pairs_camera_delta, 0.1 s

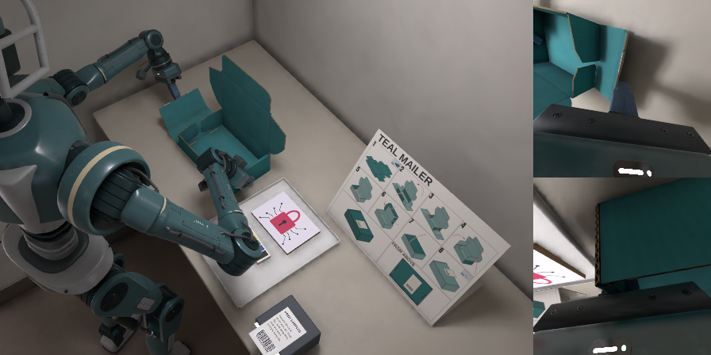R -55 0 1486, 45 19 87, -63 -62 46, 9. L -289 -254 1621, 33 82 47, -54 -25 80, 0. Base. Camera 1234, -2 -59 -81

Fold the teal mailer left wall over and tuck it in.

R: position x=+0 y=+3 z=+5 rotation rx=+0.4 ry=+0.1 rz=-0.3 grip=-5 | L: position x=+16 y=+4 z=-19 rotation rx=-0.5 ry=+0.0 rz=+0.0 grip=+40
